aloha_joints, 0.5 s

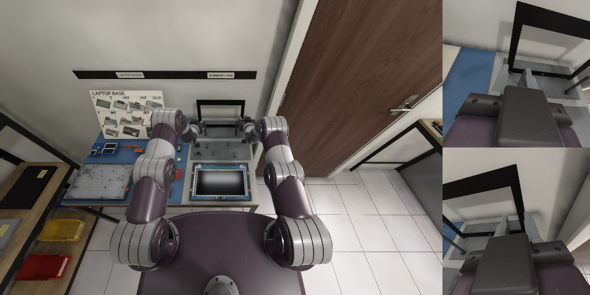R joints -3 89 -18 83 -8 -45 8, 742 -134 129, 94 14 -32, 13 -99 -7, 34. L joints -4 75 -7 90 -2 -42 4, 704 136 129, 88 -9 -46, -8 -100 4, 34. Torso joints 788. Base. Head 0 55. Camera 17 0 850, 57 0 -82, 0 -100 0
[-0.073, 1.318, -0.119, 1.573, -0.038, -0.728, 0.064, 0.36, -0.049, 1.553, -0.313, 1.444, -0.136, -0.793, 0.138, 0.36, 0.788, 0.000, 0.000, 0.000, -0.001, 0.959]

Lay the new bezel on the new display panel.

[-0.061, 1.553, -0.158, 1.235, -0.030, -0.809, 0.033, 0.36, -0.077, 1.643, -0.321, 1.301, 0.018, -0.806, 0.002, 0.36, 0.788, 0.000, 0.000, 0.000, -0.001, 0.959]
